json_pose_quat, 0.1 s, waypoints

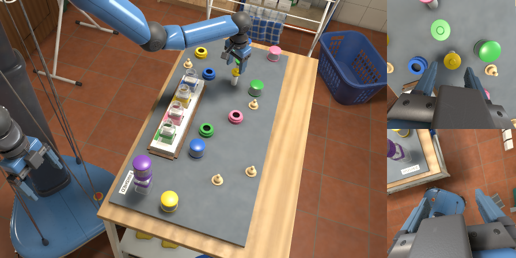R 375 -54 1082, 28 16 -95, 48 -88 0, 94. L 254 772 964, -1 13 -99, 100 7 0, 58. Base. Camera 946 -81 1950, -44 42 -80, 62 78 7
{"right": {"position": [0.375, -0.054, 1.082], "rotation": [0.042, -0.956, -0.243, -0.160], "gripper": 0.094}, "left": {"position": [0.254, 0.772, 0.964], "rotation": [0.051, -0.682, -0.728, -0.045], "gripper": 0.058}, "base": [0.000, 0.000, 0.000]}

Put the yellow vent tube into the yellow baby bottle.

{"right": {"position": [0.375, -0.055, 1.082], "rotation": [0.042, -0.956, -0.242, -0.158]}, "left": {"position": [0.253, 0.781, 0.962], "rotation": [0.055, -0.671, -0.738, -0.052]}}
